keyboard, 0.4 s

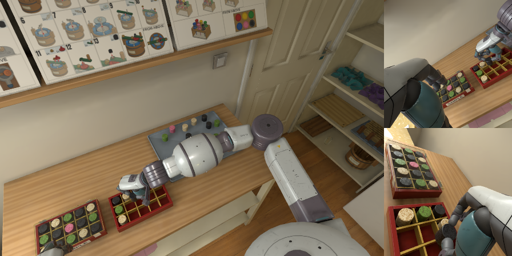R -243 939 428, -4 100 1, -96 -4 29, 15, tips 25 33 133, 26 82 136, 9 55 81. L -308 692 92, 1 100 1, 48 0 -88, 119, tips 21 14 152, 30 -130 154, 6 -130 154. Base. Camera 1024, 1 75 66, 100 -1 0

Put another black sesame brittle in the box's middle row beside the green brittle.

R> a17 f12 s16 x4
